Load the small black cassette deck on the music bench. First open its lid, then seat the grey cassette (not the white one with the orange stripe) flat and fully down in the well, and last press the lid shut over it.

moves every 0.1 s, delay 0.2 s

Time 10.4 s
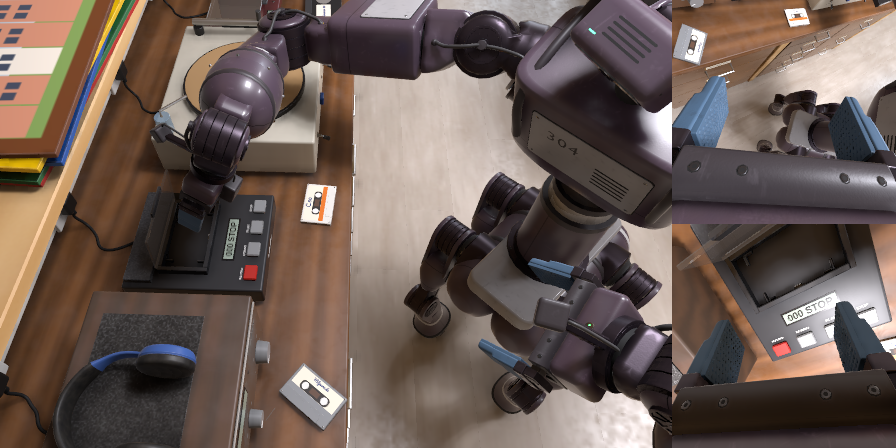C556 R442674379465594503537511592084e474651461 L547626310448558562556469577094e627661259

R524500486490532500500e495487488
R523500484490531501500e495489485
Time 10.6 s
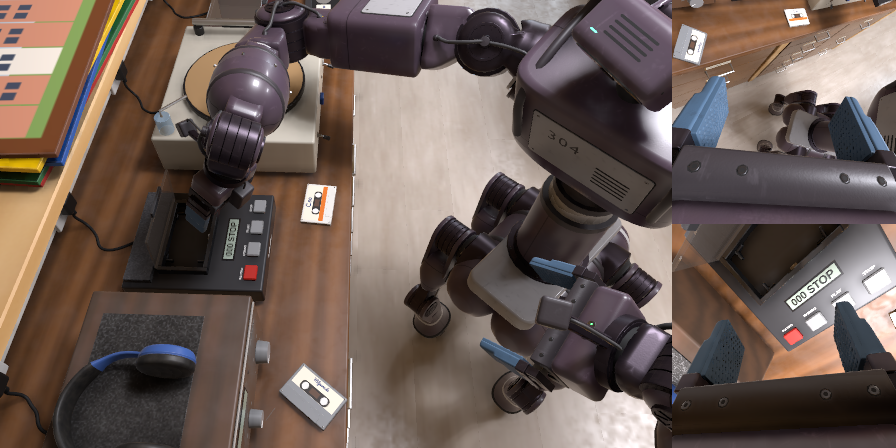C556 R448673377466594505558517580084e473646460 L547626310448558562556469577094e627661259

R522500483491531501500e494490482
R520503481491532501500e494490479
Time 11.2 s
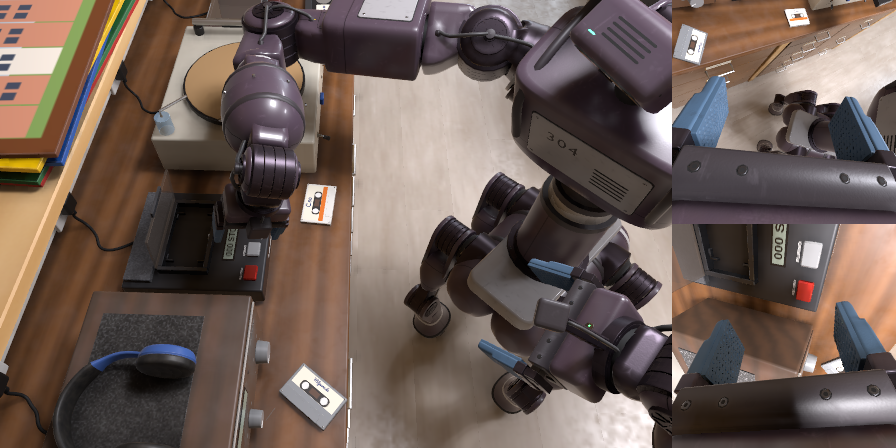C556 R461674366467594509593531519084e469640449 L547626310448558562556469577094e626661259

R514507477491532503500e498498472
R514505477491531503500e498497472
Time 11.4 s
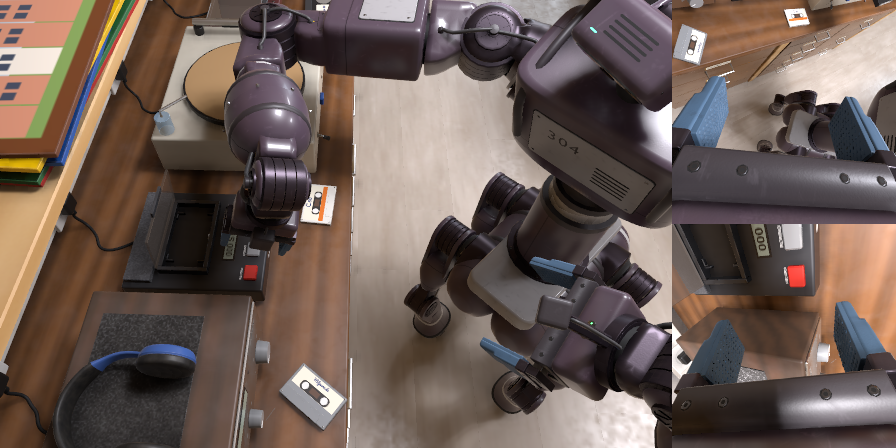C556 R465675361468594511594533495084e468638444 L547626310448558562556469577094e627661259

R514506477491531503500e499494471
R513507476492532504500e500495471
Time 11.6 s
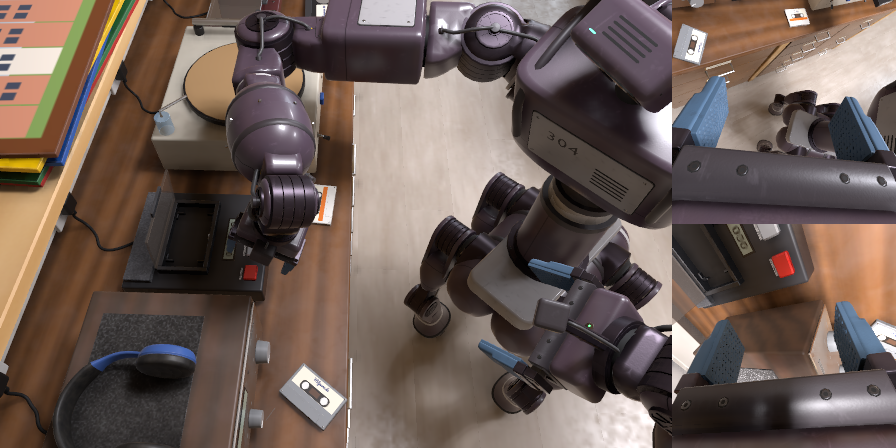C556 R468677356468594512589534471084e468637438 L547626309448558562556469577094e627661259

R513506476492532504500e502496471
R514506477491531504500e503497472
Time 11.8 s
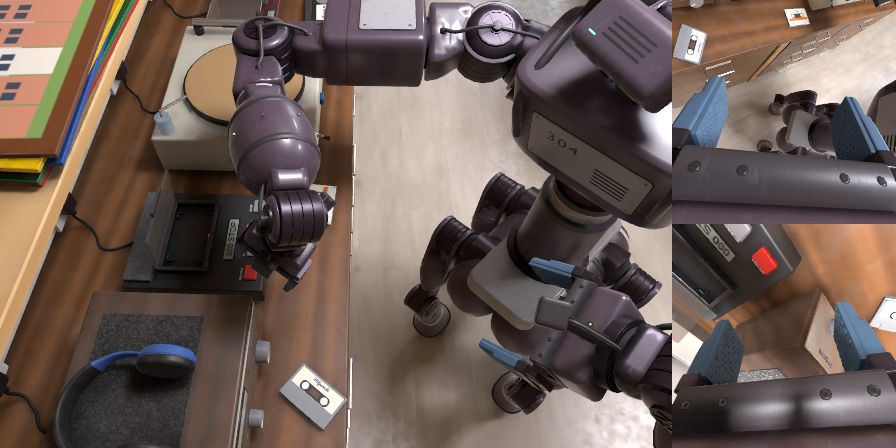C556 R471678351468594514579534449084e468636431 L547626310448558562556469577094e626661259

R513506477491531505500e503495472
R513508477492531505500e504496471
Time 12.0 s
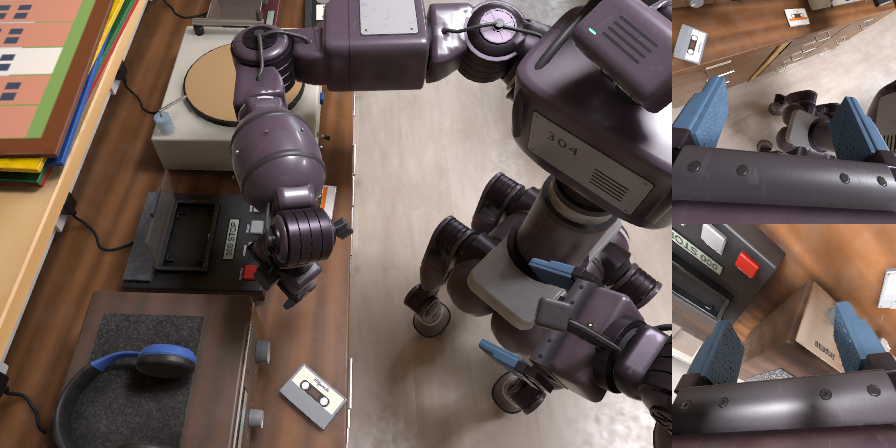C556 R474679346469594516563533430084e468635425 L547626310448558562556469577094e626661259

R513507476492531505500e505500472
R514506477491531505500e506497472
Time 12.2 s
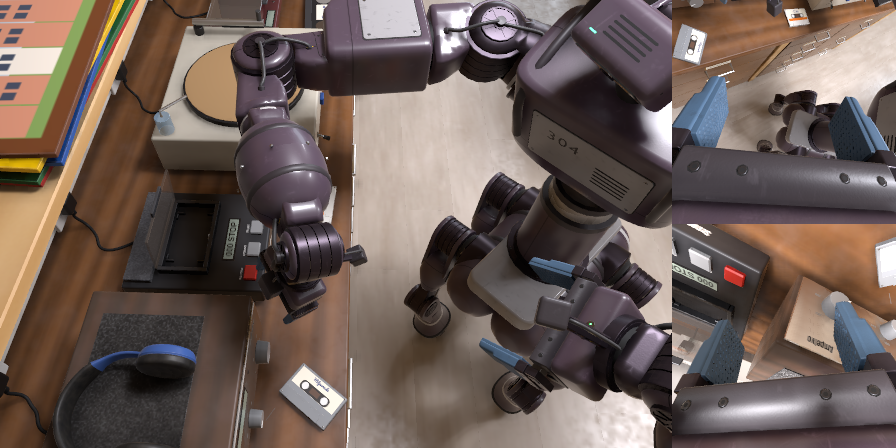C556 R477681341469593517544530415084e469634419 L547626310448558562556469577094e627661259

R514506477491531505500e507498472
R513508477492531506500e508503473
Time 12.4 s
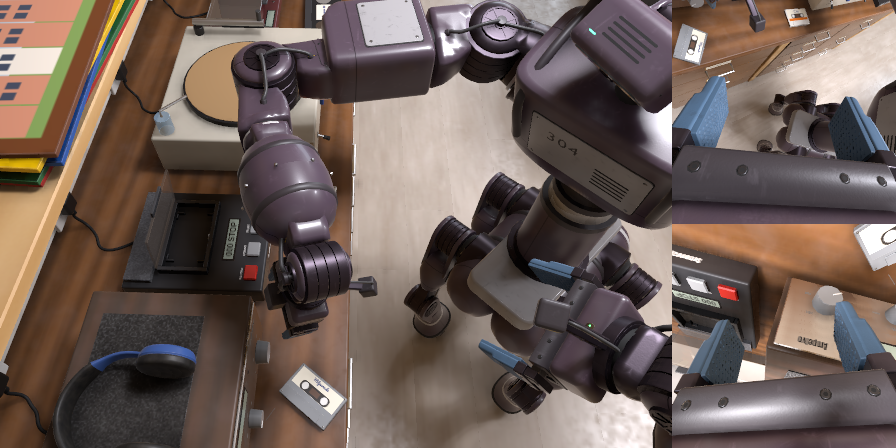C556 R480682336469593519522526406084e470634412 L547626310448558562556469577094e627661259

R513509477492532506500e509500472
R512510478492531506500e510500473
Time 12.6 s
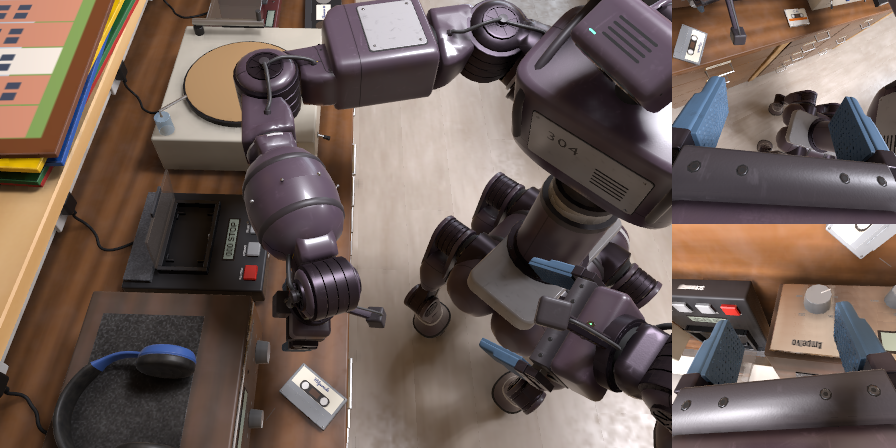C556 R483684331470593520498520402084e471633406 L547626310448558562556469577094e626661259

R511511478492531507500e511506475
R511516478493528506500e512513475
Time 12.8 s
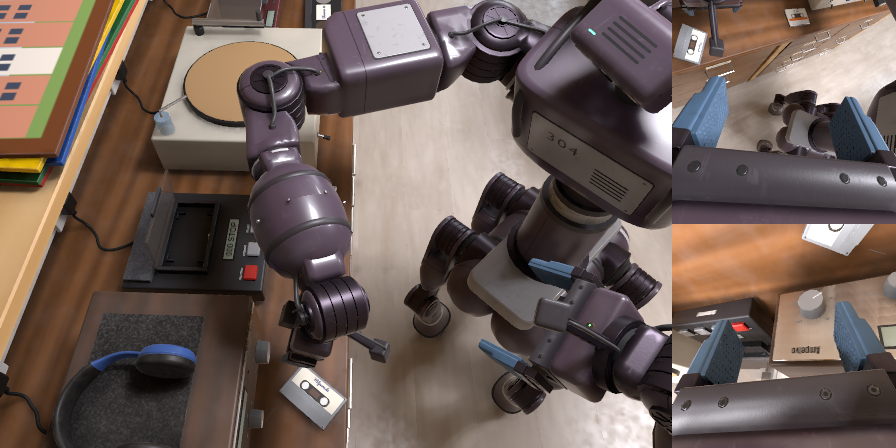C556 R485686326470593521474514404084e473634400 L547626310448558562556469577094e626662259

R510520477494524505500
R510525475496516504500
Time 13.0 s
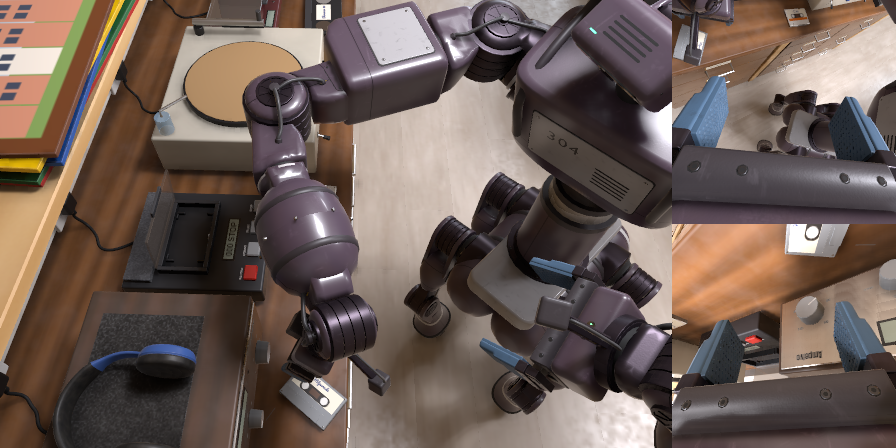C556 R488688321471593523452507412084e476635395 L547626310448558562556469577094e627661259

R511530474498507502500
R510529476
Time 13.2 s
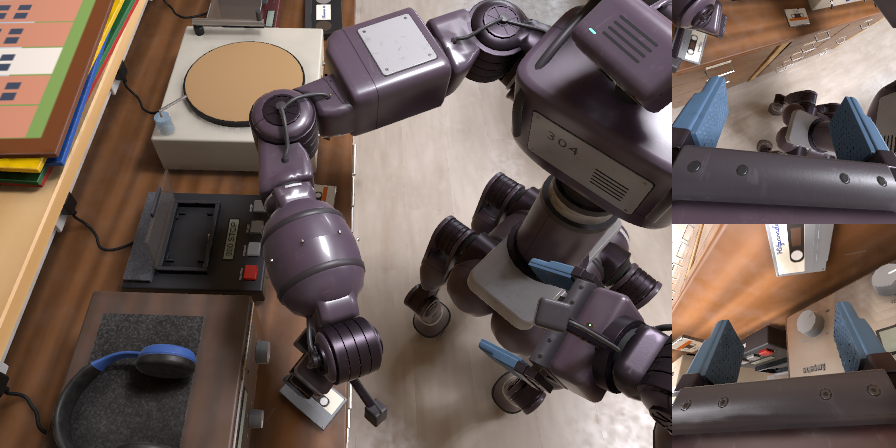C556 R490693316471593524439502421084e479638389 L547626309448558562556469577094e627661259

R507524482
R504515489
